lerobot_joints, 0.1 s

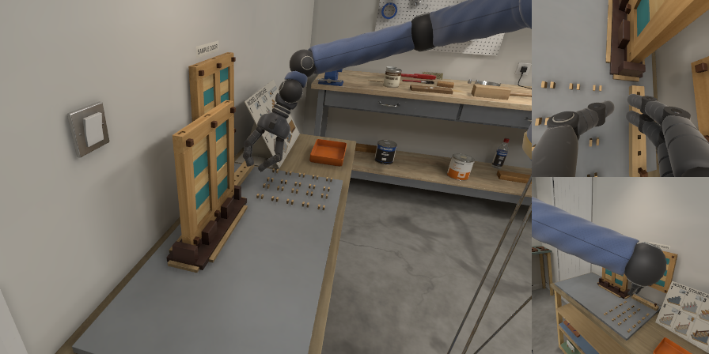R joints 59 62 -77 94 -50 -3 113, 807 -390 123, 30 38 -87, 95 -4 31, 20, tips 0 -22 176, 15 20 178, -15 21 178. Torso joints 881. Base. Camera 492 643 637, 23 -85 -46, -96 -28 4
{"j1.pos": 59.4, "j2.pos": 62.0, "j3.pos": -76.6, "j4.pos": 94.3, "j5.pos": -50.3, "j6.pos": -2.9, "j7.pos": 113.3, "grip.pos": 13, "thumb_x.pos": 0.0, "thumb_y.pos": -21.6, "thumb_z.pos": 176.4, "index_x.pos": 15.2, "index_y.pos": 20.4, "index_z.pos": 178.5, "middle_x.pos": -15.2, "middle_y.pos": 20.6, "middle_z.pos": 178.2, "t1.pos": 880.7, "forward.pos": 0.0, "left.pos": 0.0, "turn_left.pos": 0.0}

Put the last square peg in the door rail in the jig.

{"j1.pos": 66.6, "j2.pos": 58.6, "j3.pos": -81.4, "j4.pos": 87.2, "j5.pos": -61.3, "j6.pos": -4.4, "j7.pos": 103.1, "grip.pos": 13, "thumb_x.pos": 0.0, "thumb_y.pos": -21.6, "thumb_z.pos": 176.3, "index_x.pos": 15.2, "index_y.pos": 20.5, "index_z.pos": 178.4, "middle_x.pos": -15.2, "middle_y.pos": 20.4, "middle_z.pos": 178.1, "t1.pos": 880.9, "forward.pos": 0.0, "left.pos": 0.0, "turn_left.pos": 0.0}
